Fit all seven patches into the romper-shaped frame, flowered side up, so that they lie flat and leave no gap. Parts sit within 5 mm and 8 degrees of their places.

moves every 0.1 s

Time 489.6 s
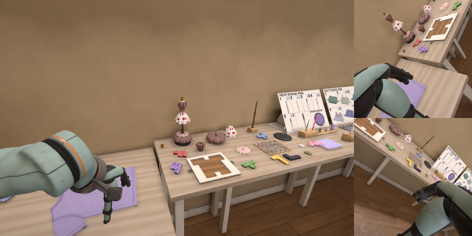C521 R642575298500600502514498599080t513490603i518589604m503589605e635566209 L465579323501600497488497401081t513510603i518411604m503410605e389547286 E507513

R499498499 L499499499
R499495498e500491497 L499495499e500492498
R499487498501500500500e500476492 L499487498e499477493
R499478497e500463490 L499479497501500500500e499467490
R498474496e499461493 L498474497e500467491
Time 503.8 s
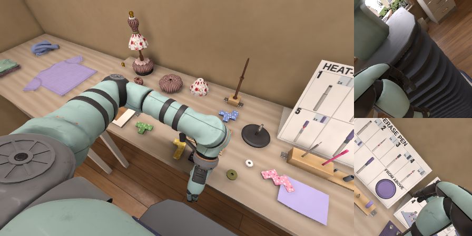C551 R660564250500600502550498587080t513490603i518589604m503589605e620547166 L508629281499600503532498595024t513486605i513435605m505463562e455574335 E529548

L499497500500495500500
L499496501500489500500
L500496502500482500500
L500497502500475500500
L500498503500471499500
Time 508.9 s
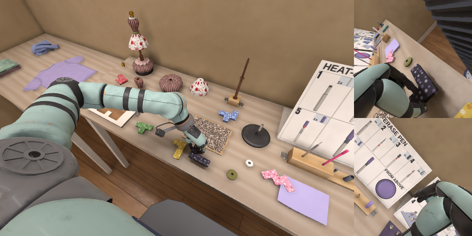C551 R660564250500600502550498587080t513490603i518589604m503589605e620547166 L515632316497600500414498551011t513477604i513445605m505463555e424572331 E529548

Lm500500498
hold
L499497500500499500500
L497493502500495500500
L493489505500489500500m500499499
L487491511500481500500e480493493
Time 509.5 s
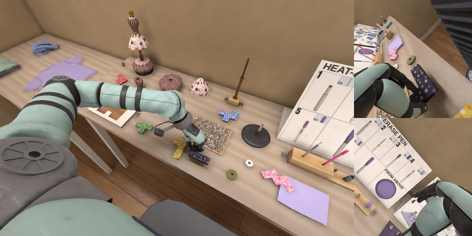C551 R660564250500600502550498587080t513490603i518589604m503589605e620547166 L514630318497600499410498543011t513477604i513445605m505463553e421570330 E529548

L481495517500475500500
R498498499 L477497521500471500500
L475499523500468499500
L476500523500467499500
L476500522500468500500
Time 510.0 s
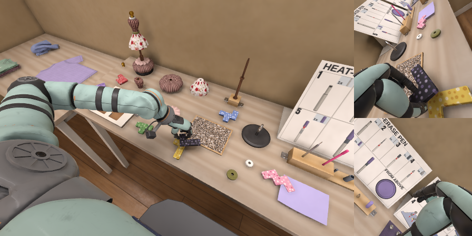C551 R660564250500600502550498587080t513490603i518589604m503589605e620547166 L503629331498600497401498487011t513477604i513445605m505462553e407565323 E529548

L476500523500467500500
L475499523500467500500
L474498523500467500500
L474498523500467500500
L474498523500467500500
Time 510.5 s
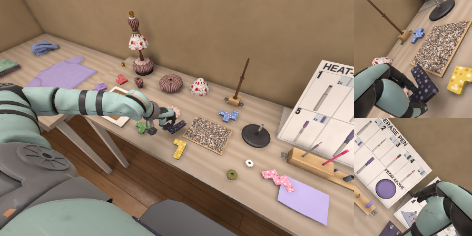C551 R660564250500600502550498587080t513490603i518589604m503589605e620547166 L491629344501600496423498436011t513477604i513445605m505462553e399564316 E529548

L475498523500467500500
L475499522501467500500t502489497
L475500522501467500500
L474500522500467500500
L474501522500467501500
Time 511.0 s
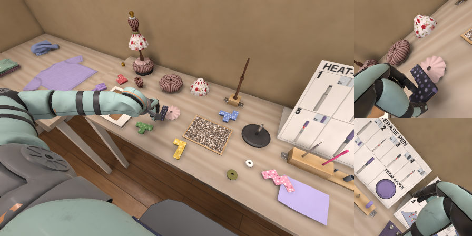C551 R660564250501600502550498587080t513490603i518589604m503589605e620547166 L474629359505600497483498402011t514477604i513444605m505462553e397566314 E529548

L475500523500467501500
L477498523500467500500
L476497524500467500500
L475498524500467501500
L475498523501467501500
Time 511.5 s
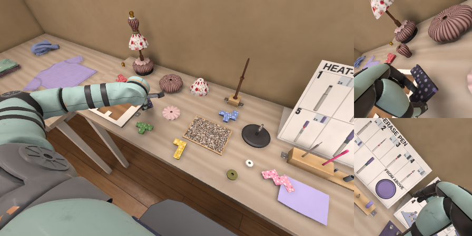C551 R660564250501600502550498587080t513490603i518589604m503589605e620547166 L461628371507600500539497408011t514477604i513444605m505462553e402570317 E529548

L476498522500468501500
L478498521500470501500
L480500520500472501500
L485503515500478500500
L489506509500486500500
